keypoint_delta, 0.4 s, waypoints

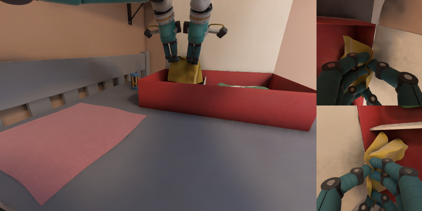R 136 32 558, 11 78 62, -35 61 -71, 0, tips 0 -4 142, 12 9 145, -12 6 144. L 66 28 582, 29 78 56, 19 -62 76, 0, tips 0 6 143, 12 -7 145, -12 -6 145. Base. Head 8 22. Camera 965, 0 37 93, 100 0 0

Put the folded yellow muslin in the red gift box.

R486566452463553419462537411t500514492i500485493m500488494 L479569454477553414473538408t500483491i500514493m500514494
